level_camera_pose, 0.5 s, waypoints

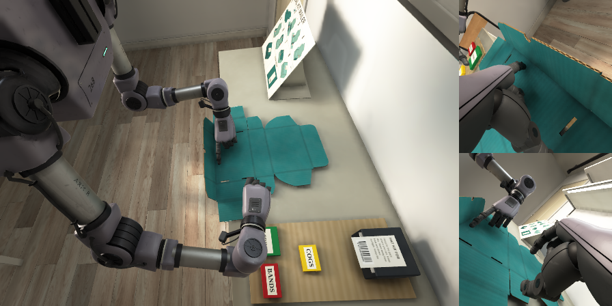R 29 678 298, 21 77 60, 1 -61 79, 29, tips 15 16 124, 23 77 126, 5 43 74, -11 40 66, -27 38 60. L -68 753 547, 21 96 17, 11 -20 97, 96, tips 15 28 116, 30 -145 95, 5 -44 74, -11 -40 66, -27 -37 60. Base. Camera 1559, -7 83 55, 100 8 0
R507669325521577560501439579029t500500500i500500500m500500500r500500500l500500500 L483688387521596517511480597096t500500500i500500500m500500500r500500500l500500500 B500500500

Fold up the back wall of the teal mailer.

R519679325521574564495436576028l500499499 L483691387521596518510479597096t500505497i499508509
